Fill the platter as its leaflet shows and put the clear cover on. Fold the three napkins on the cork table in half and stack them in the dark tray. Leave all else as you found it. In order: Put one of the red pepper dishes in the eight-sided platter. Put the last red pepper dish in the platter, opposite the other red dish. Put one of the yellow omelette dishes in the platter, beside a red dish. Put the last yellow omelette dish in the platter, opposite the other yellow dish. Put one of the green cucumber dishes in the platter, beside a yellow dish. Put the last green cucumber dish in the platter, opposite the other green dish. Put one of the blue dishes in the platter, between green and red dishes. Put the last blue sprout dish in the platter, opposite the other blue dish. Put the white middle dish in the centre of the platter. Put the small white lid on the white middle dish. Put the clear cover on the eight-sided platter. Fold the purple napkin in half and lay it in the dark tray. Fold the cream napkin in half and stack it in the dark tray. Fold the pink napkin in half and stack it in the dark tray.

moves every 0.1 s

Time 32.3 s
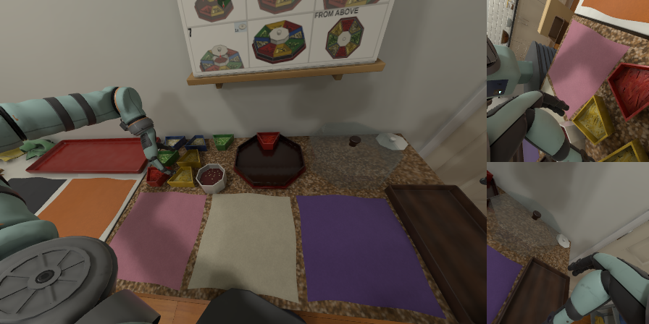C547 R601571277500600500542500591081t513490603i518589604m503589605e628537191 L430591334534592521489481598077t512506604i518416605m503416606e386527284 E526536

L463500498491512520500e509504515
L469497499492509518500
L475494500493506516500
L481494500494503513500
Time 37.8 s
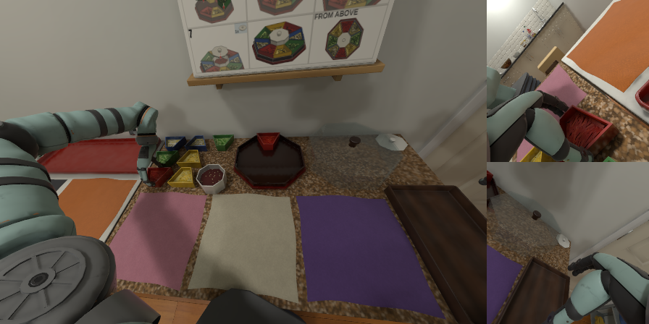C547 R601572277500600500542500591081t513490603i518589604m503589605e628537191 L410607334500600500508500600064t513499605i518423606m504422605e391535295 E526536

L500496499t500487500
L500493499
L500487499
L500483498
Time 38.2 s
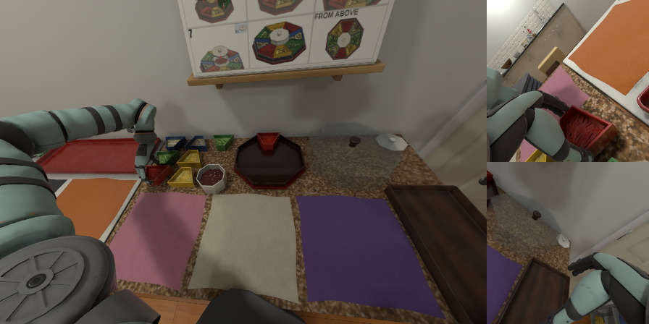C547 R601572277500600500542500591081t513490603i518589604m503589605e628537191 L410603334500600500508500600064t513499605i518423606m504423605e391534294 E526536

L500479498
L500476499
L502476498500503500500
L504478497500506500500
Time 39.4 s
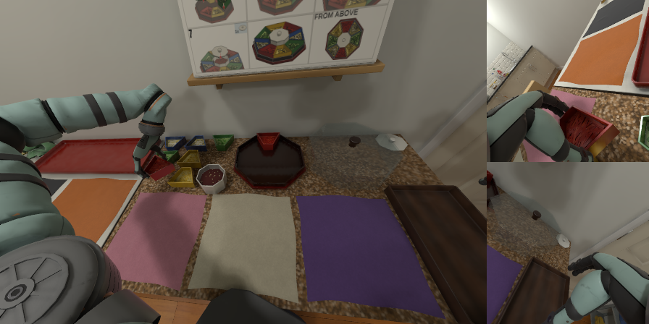C547 R601572277500600500542500591081t513490603i518589604m503589605e628537191 L420591330500600500557500582064t513499605i518423606m504423605e392529294 E526536

L511497494500516500500
L512497494500516500500
L511498495500517499500
L511498495500517499500
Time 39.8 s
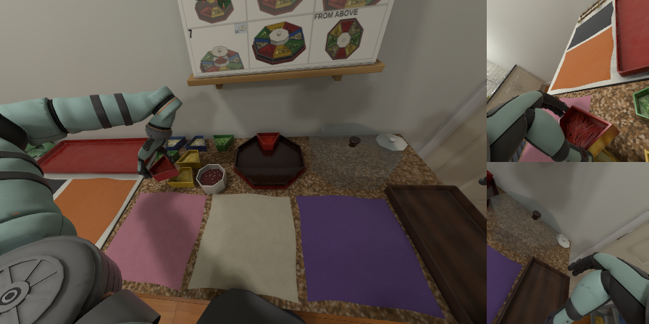C547 R601572277500600500542500591081t513490603i518589604m503589605e628537191 L425591328500600500576500565064t513499605i518423606m504423605e393529295 E526536

L511498494500517500500
L511498495500516500500
L512497495500516500500
L512497495500517500500
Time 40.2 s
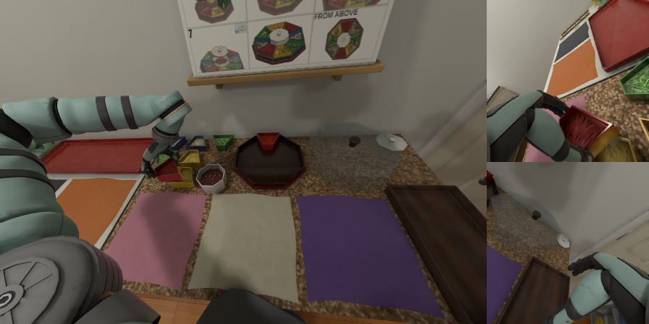C547 R601572277500600500542500591081t513490603i518589604m503589605e628537191 L430591327500600500588500547064t513499605i518423606m504423605e394528296 E526536

L511498495500517500500
L511498495500516499500
L513498496500516499500
L514498496500517500500e509497507
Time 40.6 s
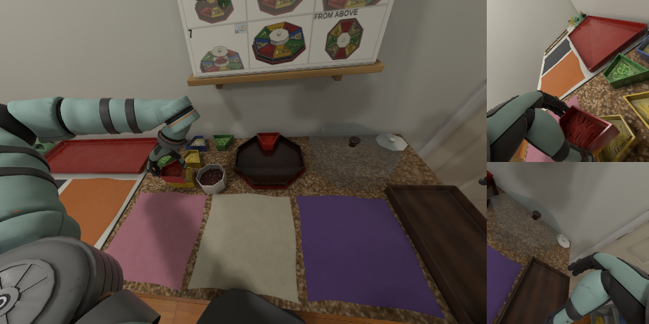C547 R601572277500600500542500591081t513490603i518589604m503589605e628537191 L436591325500600500598500519064t513499605i518423606m504423605e396528298 E526536

L516498497500517500500e510496508
L517498498500517500500
L518498499500517500500
L520498499500516499500
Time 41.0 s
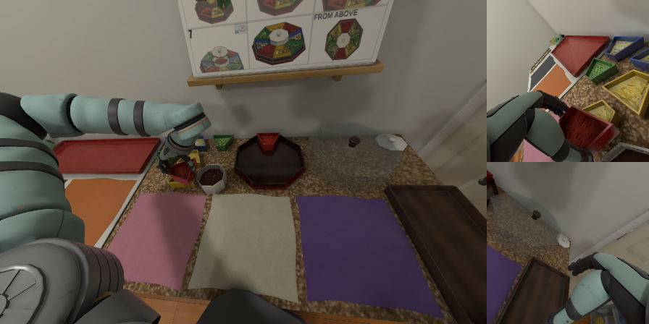C547 R601572277500600500542500591081t513490603i518589604m503589605e628537191 L444591325500600500600500493064t513499605i518423606m504423605e400527301 E526536

L521499500500516499500
L522499501500517500500e517495511
L522499501500517500500
L522498501500516499500
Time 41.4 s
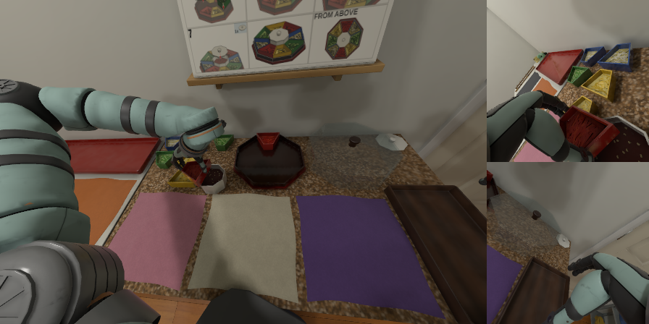C547 R601572277500600500542500591081t513490603i518589604m503589605e628537191 L454591325500600499595500468064t513499605i518423606m504423605e406525305 E526536

L522498501500516499500
L522498501501517500500
L523499501501517500500
L523499501500517499500
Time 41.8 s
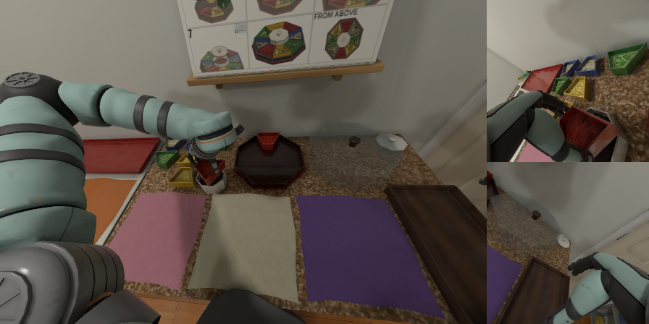C547 R601572277500600500542500591081t513490603i518589604m503589605e628537191 L463591326499600500585501447064t513499605i518423606m504423605e413525309 E526536

L522499501500517499500
L522498501500517499500
L522498501500517499500
L522499501500517500500
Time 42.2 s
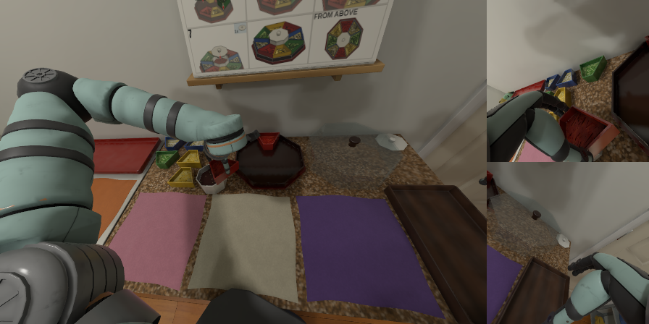C547 R601572277500600500542500591081t513490603i518589604m503589605e628537191 L473591327500600500568500427064t513499605i518423606m503423605e418525312 E526536

L522499501500516500500
L522499501500516499500
L522499501500517499500
L522499501500517499500
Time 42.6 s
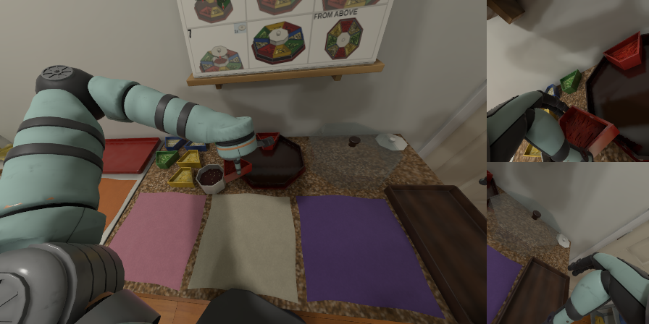C547 R601572277500600500542500591081t513490603i518589604m503589605e628537191 L484592328500600499545500410064t513499605i518423606m503423605e424525314 E526536

L522498501500517499500
L522499501501517499500
L524500502501517499500
L526502503500517500500
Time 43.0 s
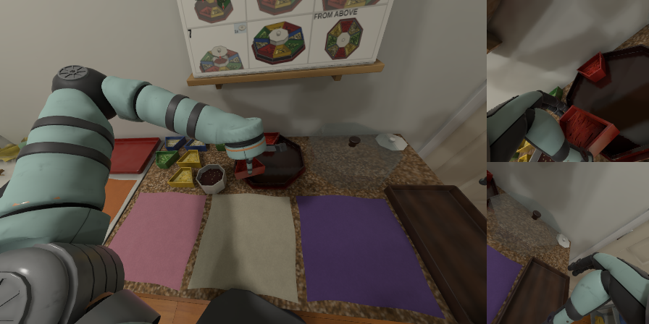C547 R601572277500600500542500591081t513490603i518589604m503589605e628537191 L495592329500600500520500402064t513499605i518423606m503423605e428526316 E526536

L529504504500516500500
L530505505500515499500
L528506505500514499500
L525508504500512499500
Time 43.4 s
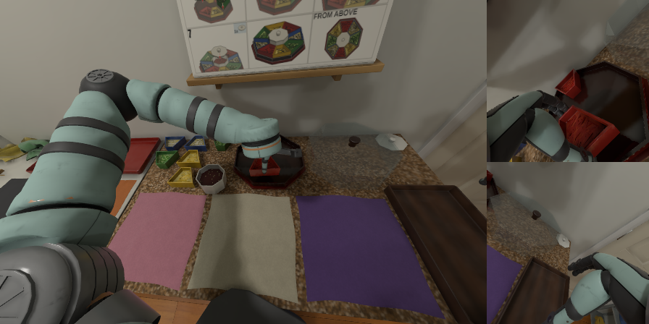C547 R601572277500600500542500591081t513490603i518589604m503589605e628537191 L508596331499600499497499400064t513499605i518423606m503423605e435529318 E526536

L516510503500508499500
L506511501501504499500
L500509500
L499506499
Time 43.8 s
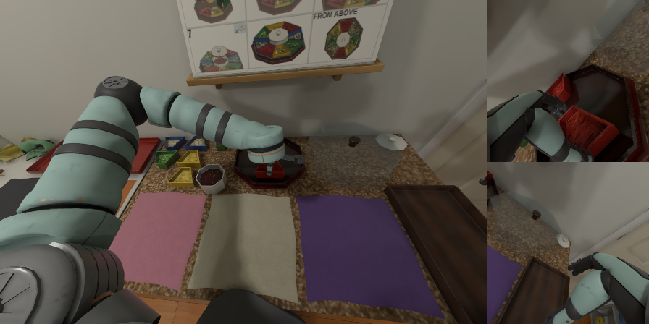C547 R601572277500600500542500591081t513490603i518589604m503589605e628537191 L511600332500600500492500400064t513499605i518423606m503423605e439533319 E526536

L499504499
L499502500
hold
L499499499
hold
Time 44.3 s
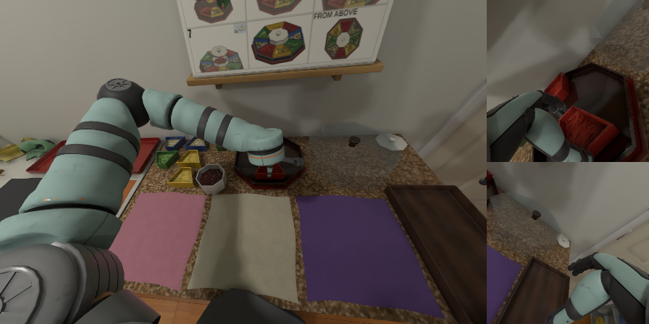C547 R601572277500600500542500591081t513490603i518589604m503589605e628537191 L511602332500600500492500400064t513499605i518423606m503423605e439534319 E526536

hold
hold
hold
L499498500
L498498500
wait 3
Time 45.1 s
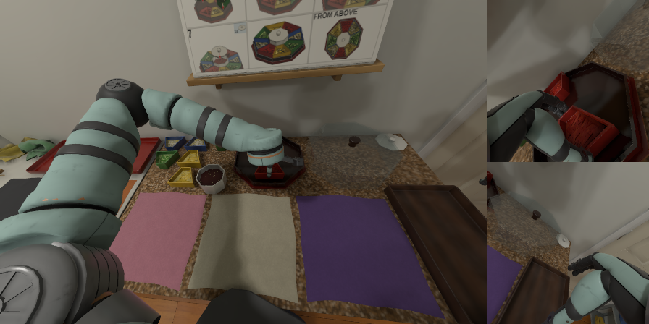C547 R601572277500600500542500591081t513490603i518589604m503589605e628537191 L511602332500600500492500400064t513499605i518423606m503423605e439534319 E526536

L499498498
L499499497
L498500495
L498500493500500499500
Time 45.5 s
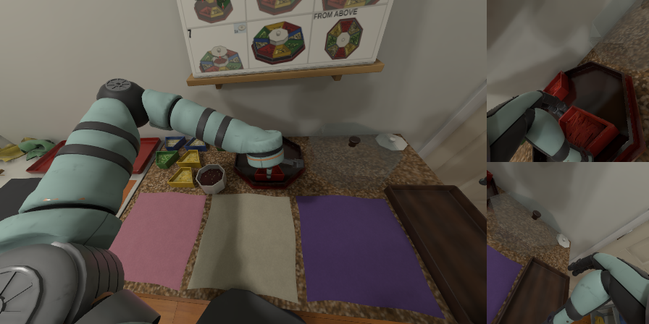C547 R601572277500600500542500591081t513490603i518589604m503589605e628537191 L511602331500600500492500400064t513499605i518423606m503423605e439534319 E526536

L498500493
L497501493500501499500
L498501494
L499500495
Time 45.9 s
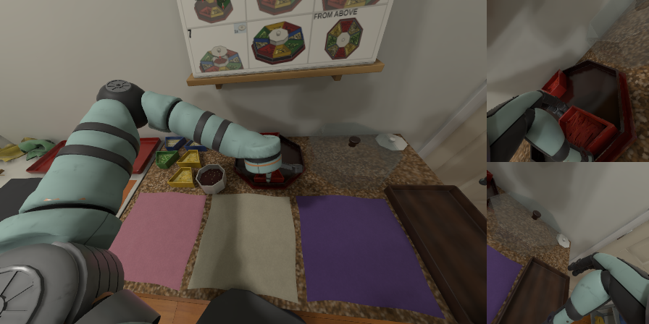C547 R601572277500600500542500591081t513490603i518589604m503589605e628537191 L510603328501600500491500400064t513499605i518423606m503423605e438534320 E526536

hold
L499499499
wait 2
L499499499
hold
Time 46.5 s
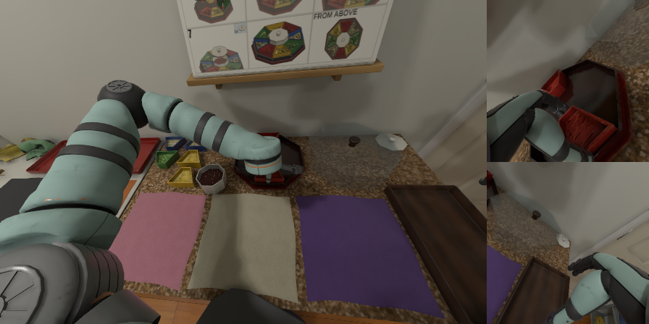C547 R601572277500600500542500591081t513490603i518589604m503589605e628537191 L510604328501600500491500400064t513499605i518423606m503423605e438534320 E526536

hold
Lt501490501i499506500m500504500
Lt500497500i500502500m500502500
Lt500501500i500499500m500499500
L499499500t500501500i500499500
Lt500502500i500498500m500498500
Lt500502500i500498500m500497500
L499499499t500503500i500497500m500496500
Lm500496500
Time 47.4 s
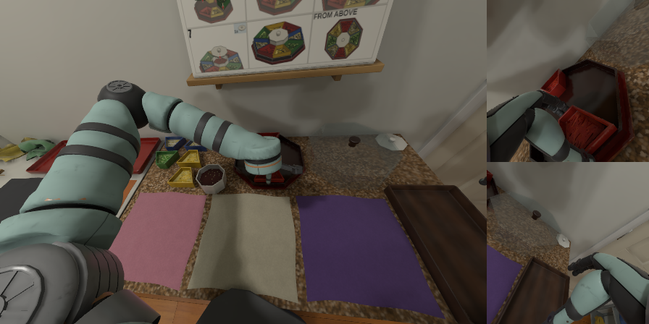C547 R601572277500600500542500591081t513490603i518589604m503589605e628537191 L510604328501600500491500400073t513504604i518419606m503418605e438535320 E526536

Li500498500m500497500
Li500498500
hold
Li500499500
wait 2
L499497500
L499494499
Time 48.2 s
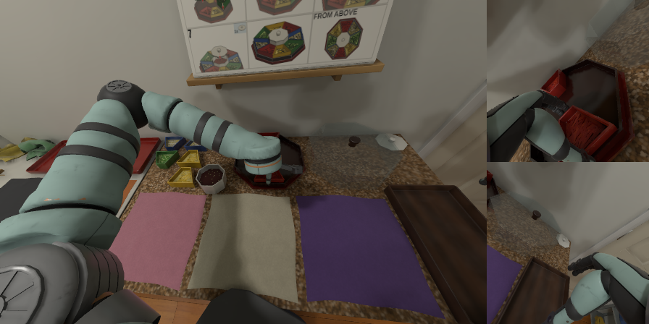C547 R601572277500600500542500591081t513490603i518589604m503589605e628537191 L510603328501600500491500400076t513505604i518416606m503416605e438534320 E526536

L499490499
L499487499
L499485499500499501500
L497484499500498501500
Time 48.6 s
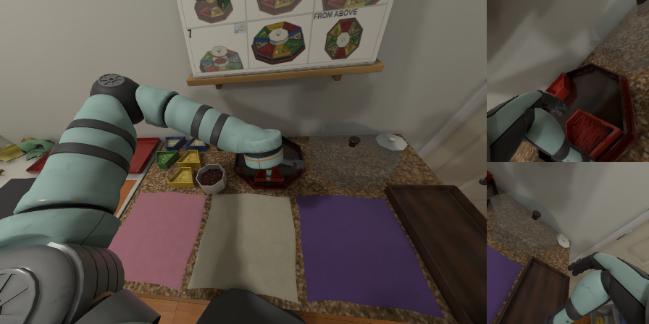C547 R601572277500600500542500591081t513490603i518589604m503589605e628537191 L510598328501600500492500400076t513505604i518416606m503416605e438531319 E526536

L492486499500493501500
L485491497500488501500
L481495496500485500500
L480497496500484500500
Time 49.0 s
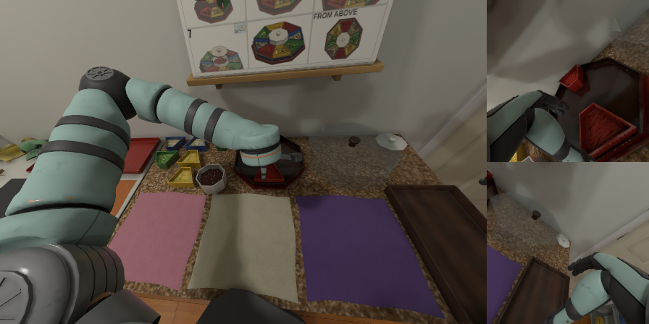C547 R601572277500600500542500591081t513490603i518589604m503589605e628537191 L504595327501600500511500401076t513505604i518416606m503416605e436528318 E526536

L480497497500483500500
L480498496500483500500
L480498496500483501500
L480498496500484501500
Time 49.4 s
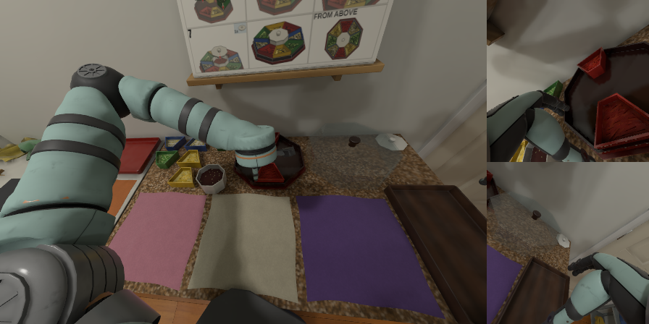C547 R601572277500600500542500591081t513490603i518589604m503589605e628537191 L495594326500600500536500407076t513505604i518416606m503416605e435526317 E526536

L480498496500484501500
L480498496500483500500
L480498496500483500500
L480498496499483501500
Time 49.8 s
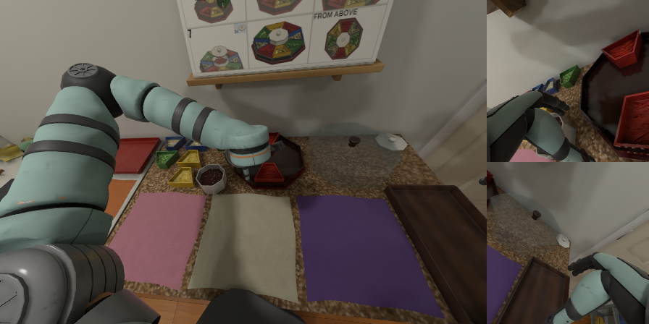C547 R601572277500600500542500591081t513490603i518589604m503589605e628537191 L486594324500600500558500419076t513505604i518416606m503416605e432526317 E526536

L480498497499484501500
L480498497500484500500
L480498496500483500500
L480498496500483500500
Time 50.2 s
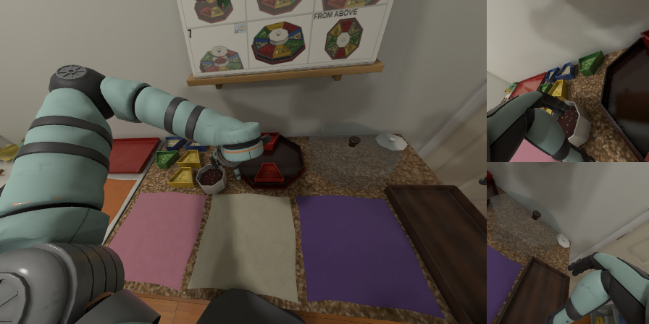C547 R601572277500600500542500591081t513490603i518589604m503589605e628537191 L478594323501600500577500436076t513505604i518416606m503416605e428526316 E526536

L480498496500484501500
L481498496500484501500
L482498497500483500500
L483498498500483500500
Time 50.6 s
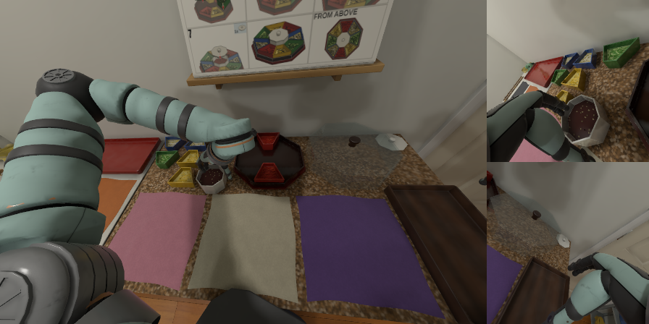C547 R601572277500600500542500591081t513490603i518589604m503589605e628537191 L470593322501600500591500458076t513505604i518416606m503416605e423526314 E526536

L483499498500483501500
L483500498500484501500
L484499499500484500500
L485499498500483500500
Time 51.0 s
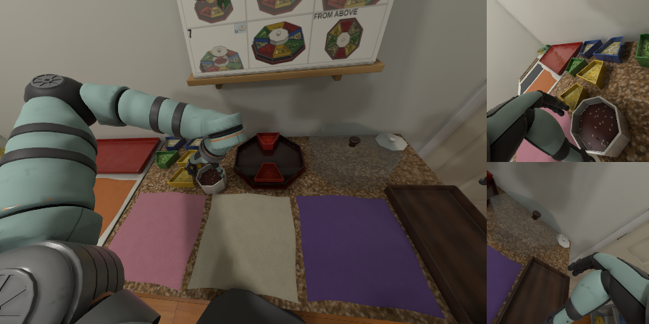C547 R601572277500600500542500591081t513490603i518589604m503589605e628537191 L464594321500600500598500479076t513505604i518416606m503416605e418527312 E526536

L485499498500483500500
L486499499500484500500
L485499499500484500500
L485500499500484500500
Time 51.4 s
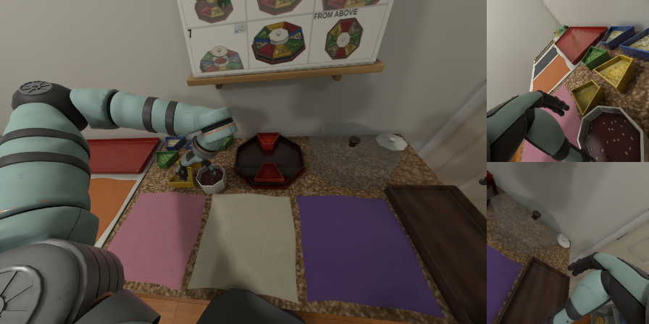C547 R601572277500600500542500591081t513490603i518589604m503589605e628537191 L456594321500600500600500508076t513505604i518416606m503416605e413528310 E526536

L485499499500483500500
L485499498500483500500
L486499499500484500500
L486500499500484501500
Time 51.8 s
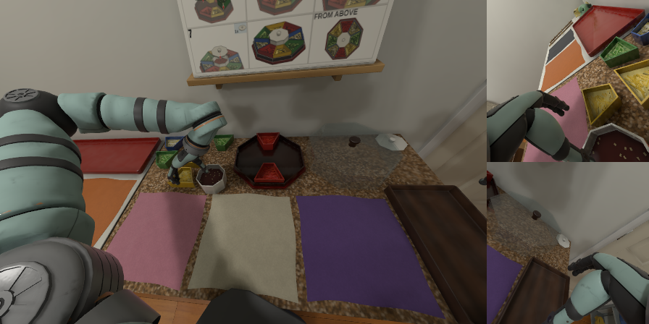C547 R601572277500600500542500591081t513490603i518589604m503589605e628537191 L450594321500600500594500533076t513505604i518416606m503416605e407530308 E526536

L485500498500484501500
L485499498500483500500
L486499499500483500500
L486499499500484500500
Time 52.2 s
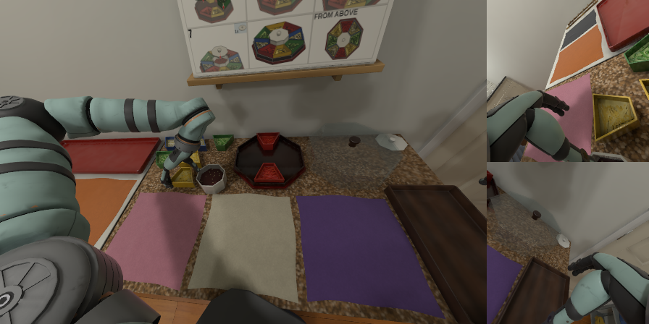C547 R601572277500600500542500591081t513490603i518589604m503589605e628537191 L444595320500600500583500556076t513505604i518416606m503416605e402531304 E526536

L487500500500484500500
L489500501500483500500
L490500503500483500500
L492500505500484500500
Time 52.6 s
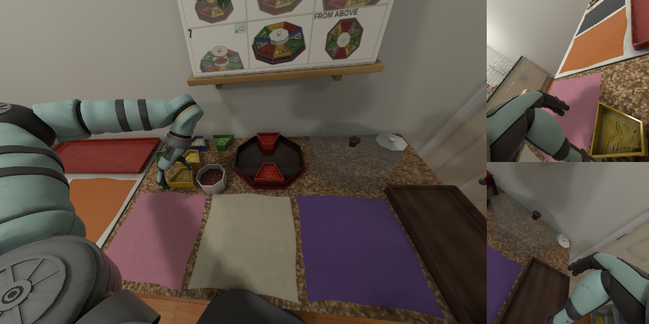C547 R601572277500600500542500591081t513490603i518589604m503589605e628537191 L439595322500600500566500575076t513505604i518416606m503416605e398532301 E526536

L494501506500484500500
L496501507500484500500
L497501508501484500500
L498501509501483500500
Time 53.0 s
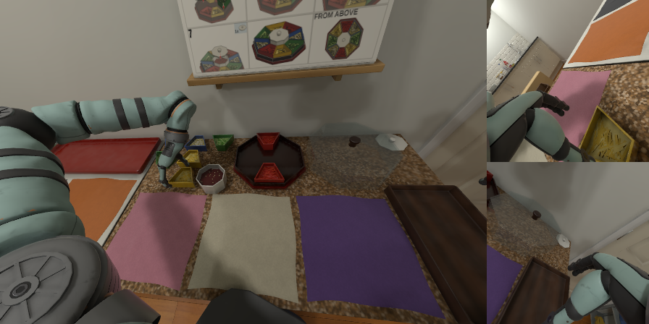C547 R601572277500600500542500591081t513490603i518589604m503589605e628537191 L438596325500600500545500589076t513505604i518416606m503416605e397533301 E526536

L498501509500483500500
L497501508500484500500
L497501508500484500500
L497501509501484500500
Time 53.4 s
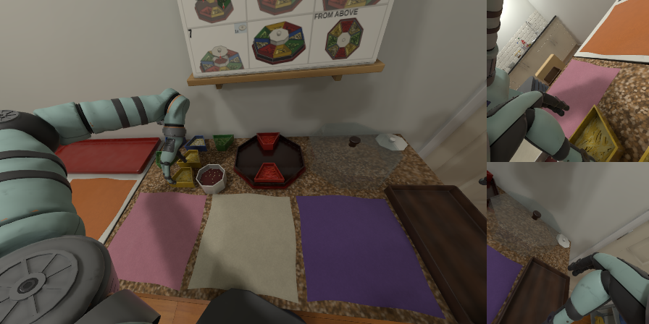C547 R601572277500600500542500591081t513490603i518589604m503589605e628537191 L437597330500600500521500598076t513505604i518416606m503416605e397535301 E526536

L498504507501487500500
L499507505500490500500
L499508502
L500507499
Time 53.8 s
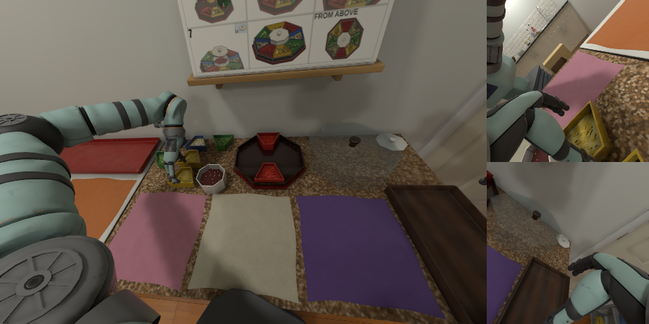C547 R601572277500600500542500591081t513490603i518589604m503589605e628537191 L436601332500600499509501600076t513505604i518416606m503416605e397537301 E526536

L500504498
L500501499501500500500
L500500499
hold
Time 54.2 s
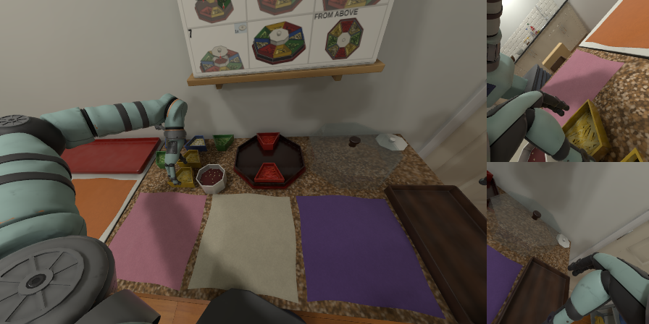C547 R601572277500600500542500591081t513490603i518589604m503589605e628537191 L436602332500600500509500600076t513505604i518416606m503416605e397538301 E526536

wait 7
L500500498
L500502498
L500504499
L500505499
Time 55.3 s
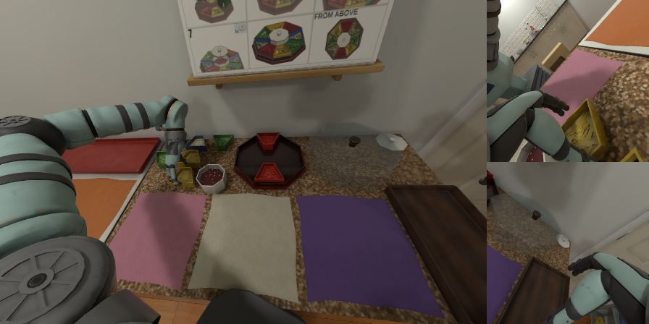C547 R601572277500600500542500591081t513490603i518589604m503589605e628537191 L436604332500600500509500600076t513505604i518416606m503416605e397538302 E526536

L500505499
L500504499
L500503499
L500502499
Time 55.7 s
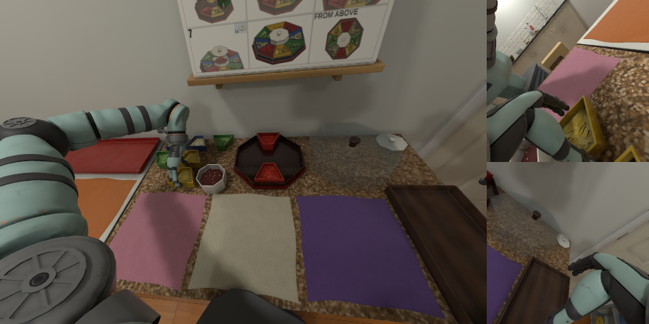C547 R601572277500600500542500591081t513490603i518589604m503589605e628537191 L436606332500600500509500600076t513505604i518416606m503416605e398539302 E526536

hold
hold
hold
Lt500495500i500504500m500505500
hold
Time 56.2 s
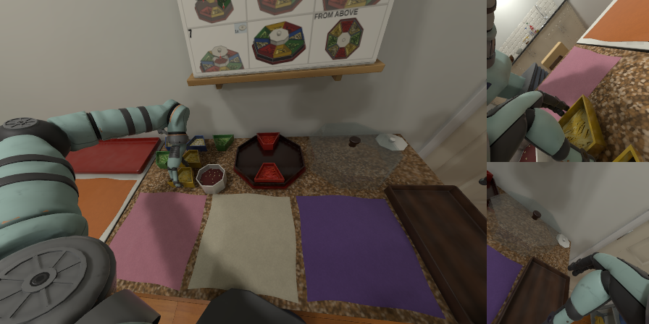C547 R601572277500600500542500591081t513490603i518589604m503589605e628537191 L436606332500600500509500600074t513504605i518417606m503417605e398540302 E526536

Lt500495500i500504500m500505500
Lt500501500i500503500m500505500
Li500503500m500505500
Li500503500m500499500
Li500503500m500498500
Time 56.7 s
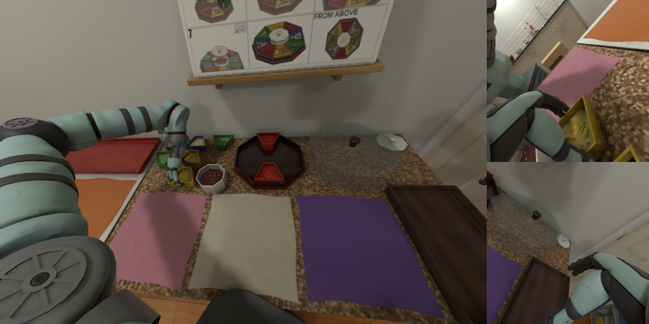C547 R601572277500600500542500591081t513490603i518589604m503589605e628537191 L436606332500600500509500600068t513503604i518423606m503422605e398540302 E526536

Li500503500
Lt500496501i500501500m500502500
Lt500490501i500503500m500504500
Lt500485501i500507500m500506499
L500498498t500486501i500508501
L500495498t500487500i500510500m500506499
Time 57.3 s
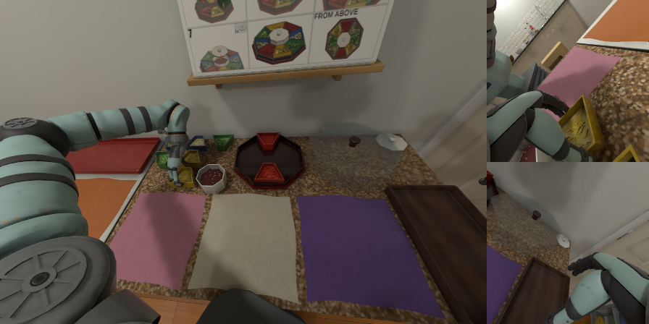C547 R601572277500600500542500591081t513490603i518589604m503589605e628537191 L436606332500600500509500600064t513500605i518424605m503423605e398539302 E526536

L500490499m500506500
L500486499
L500482496500502500500t501486501i499508500m500505500
L499480490500506500500
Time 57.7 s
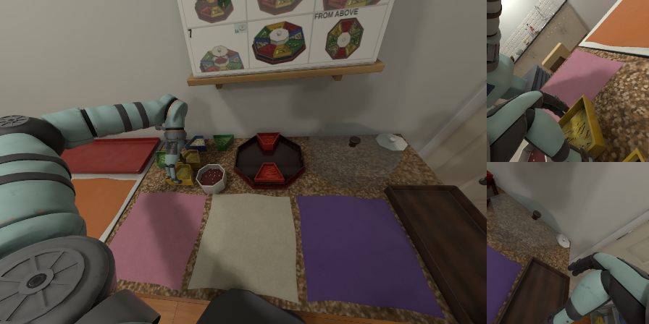C547 R601572277500600500542500591081t513490603i518589604m503589605e628537191 L436601331500600500510500599064t512501604i518425605m503424605e397537301 E526536

L497482484500511500500
L496486480500515500500
L497490479500516500500
L498491479499516501500
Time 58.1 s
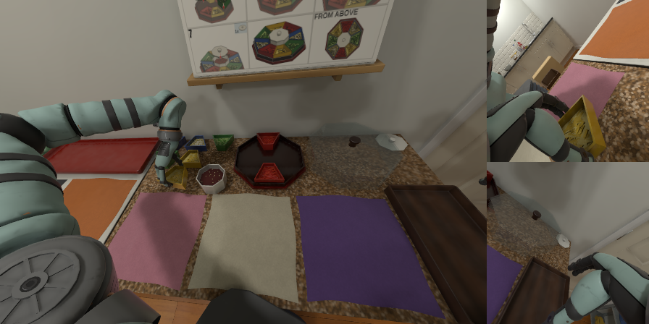C547 R601572277500600500542500591081t513490603i518589604m503589605e628537191 L435596325500600501527499596064t513501605i517424605m503424605e394533297 E526536

L499492481499516501500
L501493484499516500500
L504494489500516500500
L508495494500517500500
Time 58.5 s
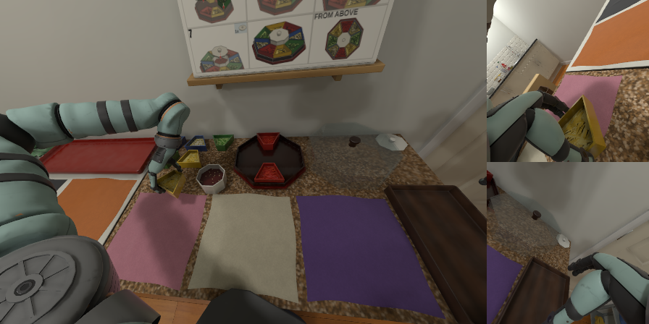C547 R601572277500600500542500591081t513490603i518589604m503589605e628537191 L436593317500600501553500585064t513501605i517424605m503424605e393531296 E526536

L511497497499516500500
L513498500499516500500
L513498502500516500500
L513497502500516500500
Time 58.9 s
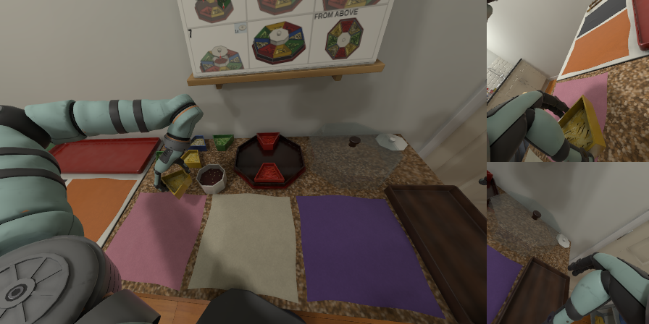C547 R601572277500600500542500591081t513490603i518589604m503589605e628537191 L441593317500600500573500569064t513501605i517424605m503424605e398531300 E526536

L513497502500516500500
L514498502500517499500
L514498502500517499500
L513498502501516500500
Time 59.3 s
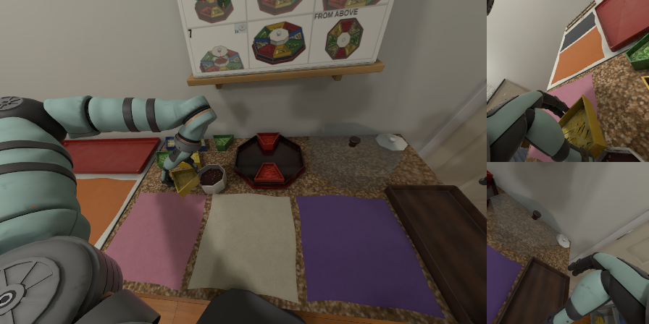C547 R601572277500600500542500591081t513490603i518589604m503589605e628537191 L446592318500600499586500551064t513501605i517424605m503424605e403531305 E526536

L513498502501516500500
L514498502500516500500
L514498502500516500500
Re501501502 L513497502500517499500e515493507
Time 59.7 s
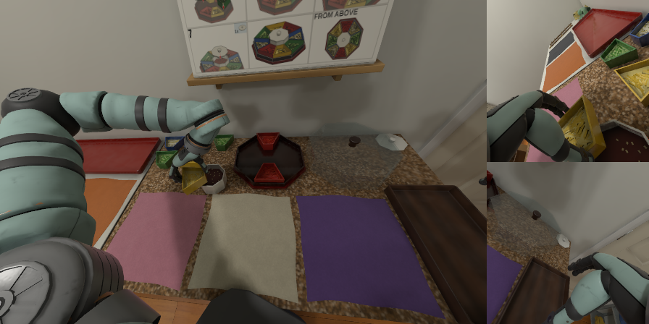C547 R601572277500600500542500591081t513490603i518589604m503589605e628537191 L453592320500600500597500525064t513501605i517424605m503424605e409530309 E526536

Re501501502 L513498502500517499500e515490506
L513498502501516500500e515490505
L513498502501516500500e515496506
L513497502500516500500e511498505
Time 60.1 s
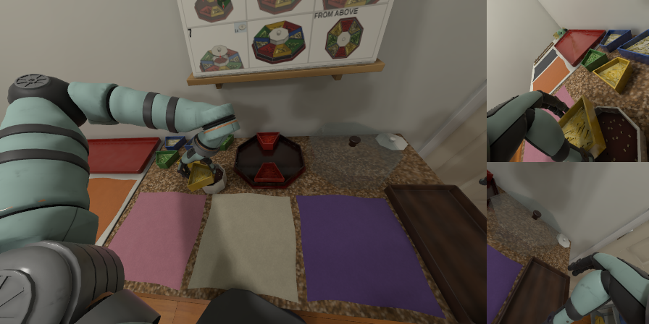C547 R601571277500600500542500591081t513490603i518589604m503589605e628537191 L459592321500600500600500499064t513501605i517424605m503424605e415526311 E526536

L513497503500516500500e511495504
L513498502500516500500
L515498503500516499500
L516498506500517499500
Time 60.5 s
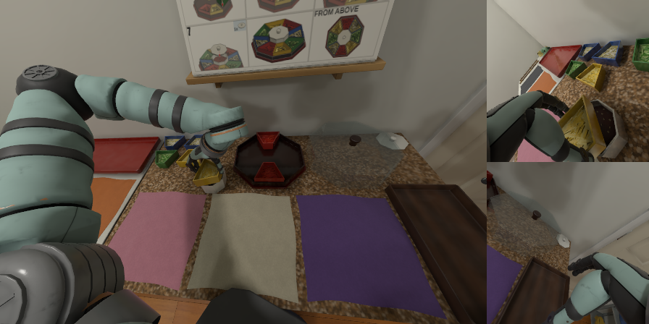C547 R601571276500600500542500591081t513490603i518589604m503589605e628537191 L466591323500600500597500475064t513501605i517424605m503424605e420524312 E526536

L519498510500517500500t499486501
L523498515500516500500
L526499519500515499500
L528499522501514499500
